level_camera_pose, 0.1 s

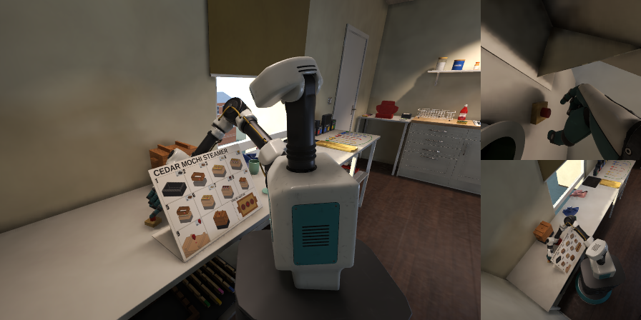R -328 460 712, -62 74 -25, 38 0 -93, 41, tips 15 8 124, 15 85 126, 7 43 74, -10 40 66, -22 38 59. Base. Camera 1399, 0 34 94, 100 -1 0
R418615428438574475538500407041t500500500i500500500m500500500r500500500l500500500 B500500500

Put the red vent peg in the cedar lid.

R418615428438574475537500407036t500504500i500496500l500500499
